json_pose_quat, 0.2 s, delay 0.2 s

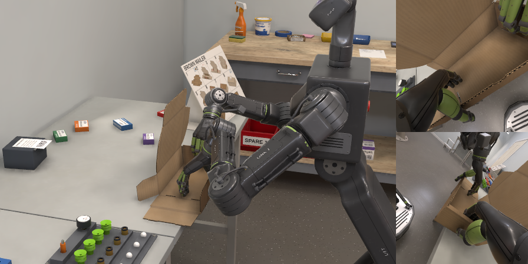R 432 -121 887, 2 13 -99, 2 99 13, 4, tips 15 38 122, 22 56 125, 4 57 124, -12 59 120, -27 60 109. L 396 96 876, -18 4 -98, -98 2 18, 84, tips 15 2 125, 20 -97 125, 4 -97 125, -12 -94 122, -27 -95 107. Base. Camera -28 1659 1704, 25 -90 -36, -96 -27 1
{"right": {"position": [0.432, -0.121, 0.887], "rotation": [0.007, 0.009, 0.998, 0.067], "gripper": 0.004, "thumb": [0.015, 0.038, 0.122], "index": [0.022, 0.056, 0.125], "middle": [0.004, 0.057, 0.124], "ring": [-0.012, 0.059, 0.120], "little": [-0.027, 0.060, 0.109]}, "left": {"position": [0.396, 0.096, 0.876], "rotation": [0.054, 0.695, -0.713, -0.077], "gripper": 0.084, "thumb": [0.015, 0.002, 0.125], "index": [0.020, -0.097, 0.125], "middle": [0.004, -0.097, 0.125], "ring": [-0.012, -0.094, 0.122], "little": [-0.027, -0.095, 0.107]}, "base": [0.000, 0.000, 0.000]}

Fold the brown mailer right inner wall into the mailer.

{"right": {"position": [0.432, -0.118, 0.884], "rotation": [0.005, 0.008, 1.000, -0.026], "gripper": 0.000, "thumb": [0.019, 0.066, 0.109], "index": [0.020, 0.041, 0.118], "middle": [0.004, 0.050, 0.121], "little": [-0.028, 0.058, 0.109]}, "left": {"position": [0.392, 0.099, 0.861], "rotation": [0.070, 0.693, -0.710, -0.105], "gripper": 0.086, "thumb": [0.015, 0.004, 0.125], "index": [0.021, -0.098, 0.126], "middle": [0.004, -0.099, 0.125]}}
